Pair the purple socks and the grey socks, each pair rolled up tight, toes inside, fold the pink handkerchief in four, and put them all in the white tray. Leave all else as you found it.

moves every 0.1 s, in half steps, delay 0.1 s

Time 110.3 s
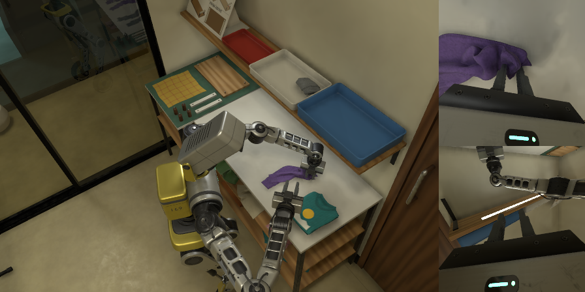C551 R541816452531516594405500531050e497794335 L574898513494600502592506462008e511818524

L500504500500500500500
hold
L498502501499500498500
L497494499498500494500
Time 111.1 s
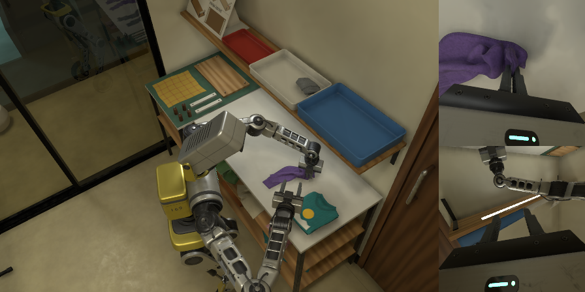C551 R541816452531516594405500531050e497794335 L571894513503600502592498462005e507811540

L452466488500500478500
L441464483501500476500e464450565
L432460478503500471500e462452559
L425454477504500468500e458458554
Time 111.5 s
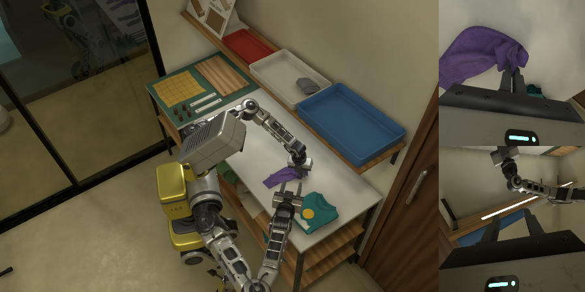C551 R541816452531516594405500531050e497794335 L560886510522598503590481462005e499800554

L427444481503500471500e460462545
L438432487506498478500e472462527
L455418495512498486500e480456515
L468406502517498495500e488446503
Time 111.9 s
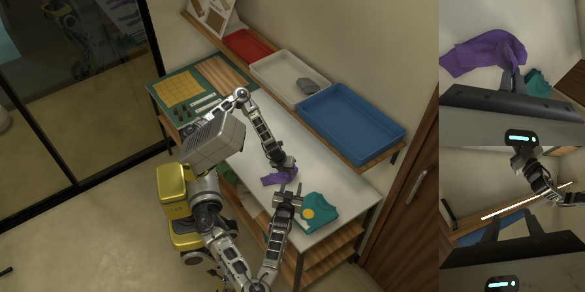C551 R541816452531516594405500531050e497794335 L546872506541591507585464461005e492791562

L473400507517496499500e490440496
L475398508518496501500e490438491
L478406505518502501500e489444489
L483416501519510505500e491450489
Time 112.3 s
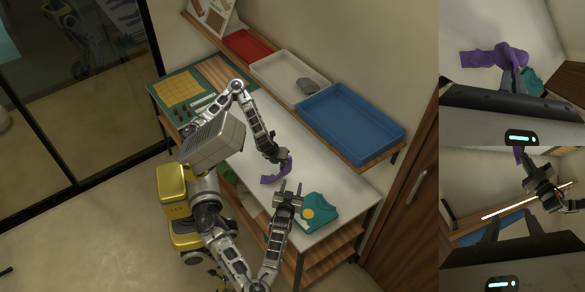C551 R541816452531516594405500531050e497794335 L540850508543588519585467458005e489778561

L492436492519526509500e495460487
L499456483518544516500
L505472476516554522500
L509480475516560524500
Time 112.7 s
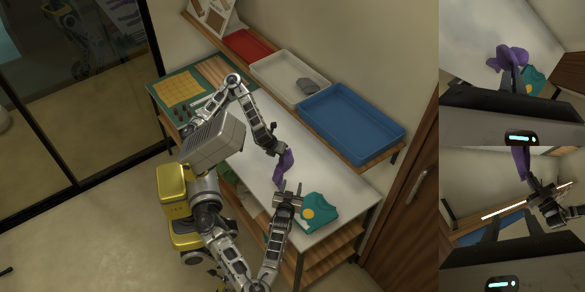C551 R541816452531516594405500531050e497794335 L538837505540589521574482435005e488772558

L509484475516564524500
L508484473514566524500
L508484473514566522500
L509484475513566521500e512492482
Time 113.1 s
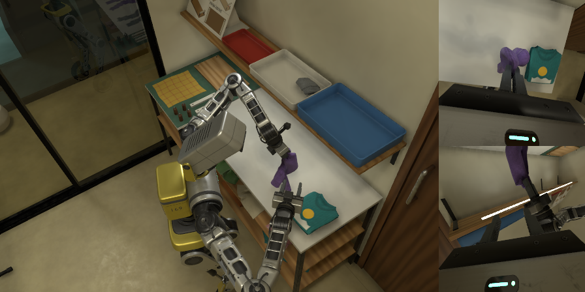C551 R541816452531516594405500531050e497794335 L540833500532594514536502407005e491771555

L509484475511568517500
L510484472508570514500
L509484475506568515500
L509484475504568516500
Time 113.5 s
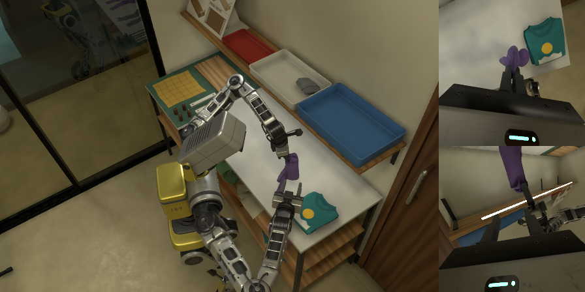C551 R541816452531516594405500531050e497794335 L542830494525597506484511402005e493771552

L508484473504570516500
L509484475505570513500
L509482475503570512500
L509484475500570511500
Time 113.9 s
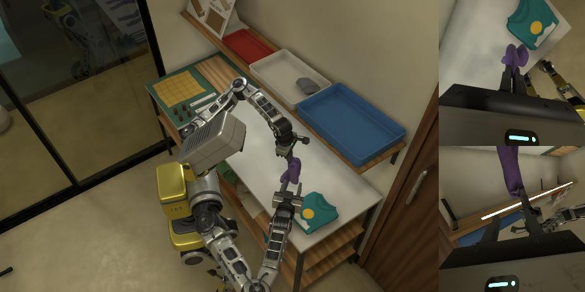C551 R541816452531516594405500531050e497794335 L544826488515599499436509424005e497773549

L508484473499570507500
L508484473495570504500e513506484
L510484472493570503500
L509484475493570503500
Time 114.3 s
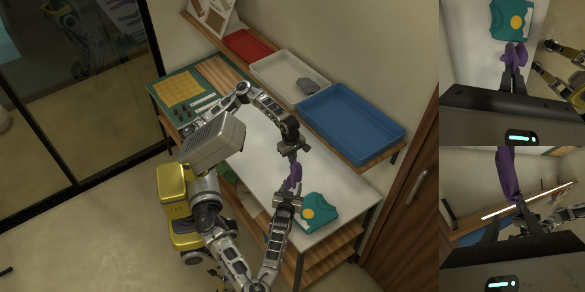C551 R541816452531516594405500531050e497794335 L546822482507599491405504468005e501775545

L508484473495570504500
L508484473495566504500
L501486465494552502500
L493488457496538502500
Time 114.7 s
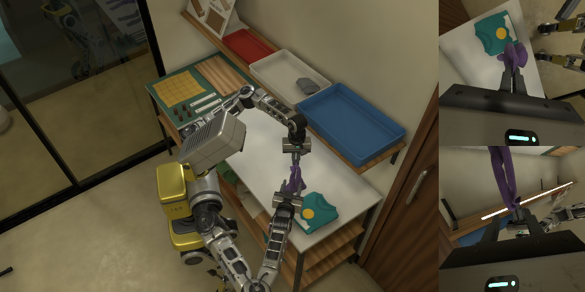C551 R541816452531516594405500531050e497794335 L548819476498599485402501517005e505778539

L488490451498522501500
L485492448
L484494450
L486494456
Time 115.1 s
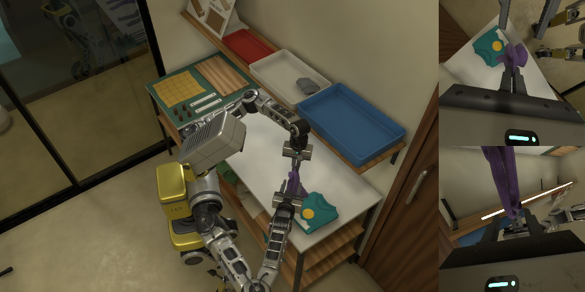C551 R541816452531516594405500531050e497794335 L545817465495599484405500530005e507776531

L489494463
L490494470
L493496477
L496498484500502500500
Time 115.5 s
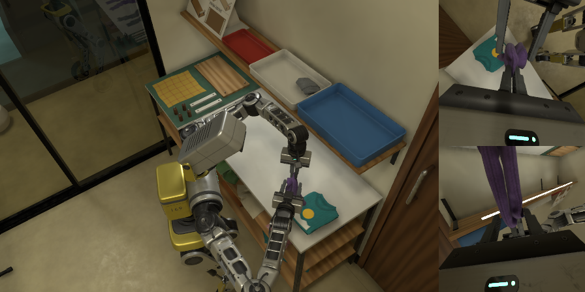C551 R541816452531516594405500531050e497794335 L542815457495599484405501530005e508775526

L497498493
hold
hold
hold
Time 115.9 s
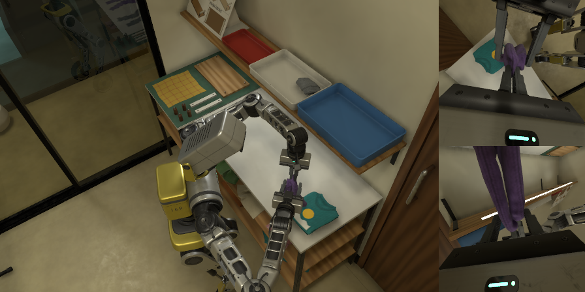C551 R541816452531516594405500531050e497794335 L542815456495599484405501531005e509775526

hold
hold
hold
hold
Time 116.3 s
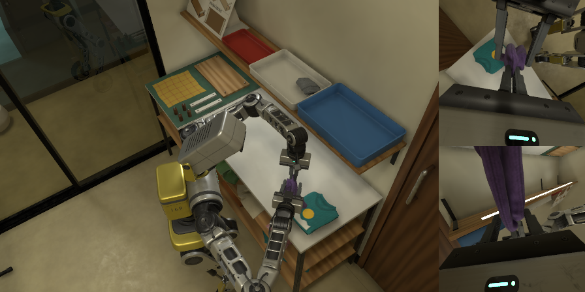C551 R541816452531516594405500531050e497794335 L542815456495599484405501531005e509775526

hold
hold
hold
hold
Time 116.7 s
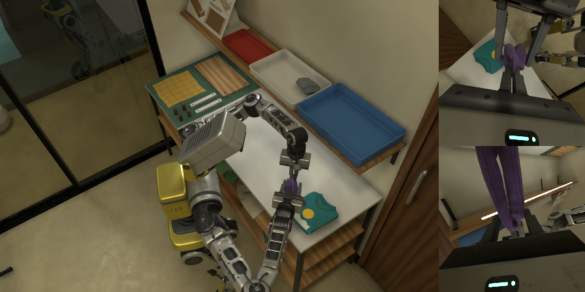C551 R541816452531516594405500531050e497794335 L542815456495599484405501531005e509775526

hold
hold
hold
hold
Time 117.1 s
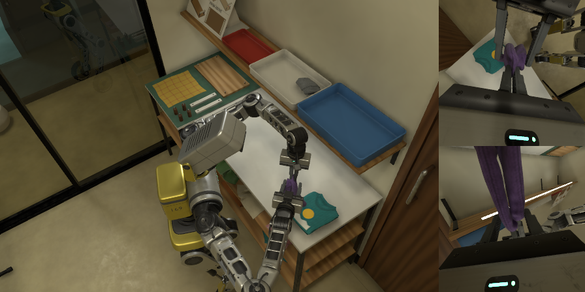C551 R541816452531516594405500531050e497794335 L542815456495599484405501531005e509775526

R500500500500500500460
R500500500500500500460
R500500500500500500460
R500500500500500500488
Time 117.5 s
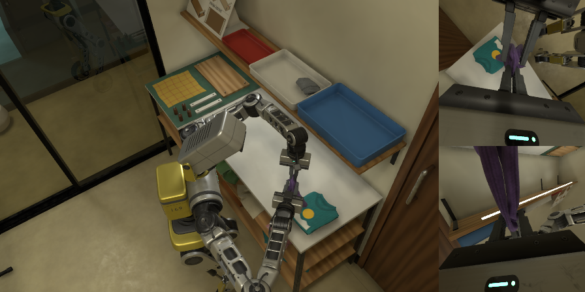C551 R541816452531516594405500531010e497794335 L542815456495599484405501531005e509775526

hold
hold
hold
hold
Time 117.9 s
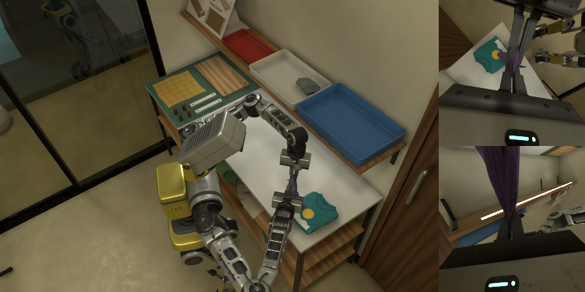C551 R540816452530516594405500531005e497794335 L542815456496599484405501531005e509775526

hold
L497500499501500502540
L497500499501500502540
L499500498500500500538
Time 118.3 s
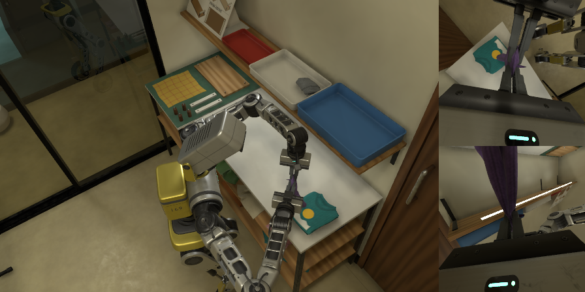C551 R541816452531516594405500531005e497794335 L542815456495599484405500531032e509775525

hold
hold
R500500500
hold
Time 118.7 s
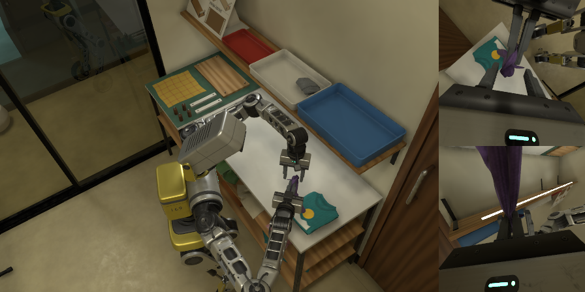C551 R541816452531517594405500531005e497794335 L542815455495599484405500531054e509775525

L498502496498500501500
R500500500501502508500 L496506491496500502500
R500500500514508544500e502486504 L492510482493500503500e502506499
R498500501525512576500 L492512475491500504500e501508497
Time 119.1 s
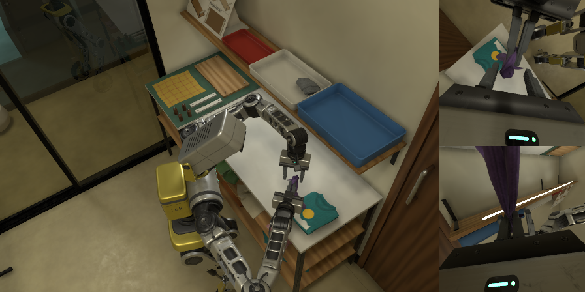C551 R541816452531517594406492532005e497792335 L541816454494598482405500531054e509776525

R499498503525514576500e499514498 L493512477491500504500e504506498
R500502500521512567500 L492510482493500503500e504512500
R500500500520510563500e499518498 L493508483494500502500e507512501
R500500500524512574500 L494508485494500502500
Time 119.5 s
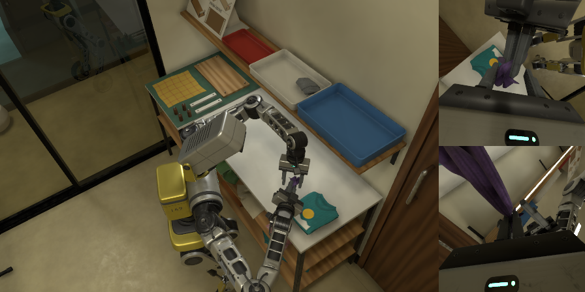C551 R541815452531517594429438534005e497795334 L539818449492597476405499531054e510778525

R500502500530516587500 L495506489494500502500
R500498500531516591500 L498502494
R500498500530516594500
R500500500530516594500
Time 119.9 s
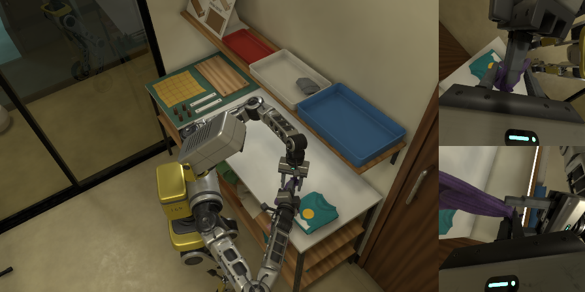C551 R541816452530517594488403521005e497796334 L539819447491596473405499531054e510779525

R498500501530516594500
R500500500530516594500
R500500500530516594500
R500500500530516594500
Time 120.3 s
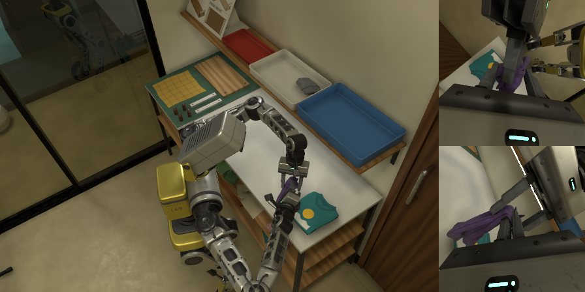C551 R541816452530516594557418496005e497796334 L539819447491596473405499531054e510779525

R500500500530516594500
R500500500528516594500
R500500500528518594500
R501500502530518594500
